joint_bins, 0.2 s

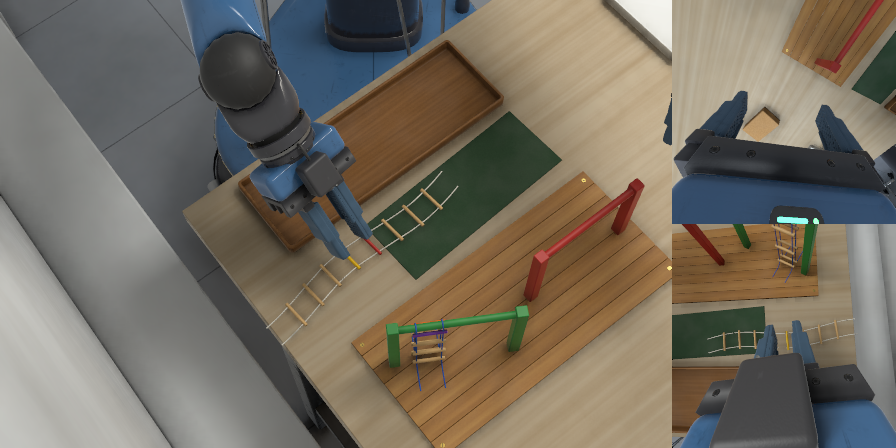R joints -17 4 88 21 -56 -35, 551 -1 65, 48 46 -75, 71 -70 3, 24. L joints 23 14 102 2 -109 124, 498 382 156, 11 1 -99, -56 -82 -8, 94. Torso joints 711. Camera 1008 71 1108, -41 -7 -91, -3 100 -7

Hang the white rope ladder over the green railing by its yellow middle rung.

129 127 125 132 134 132 64 128 128 128 128 128 128 255 128
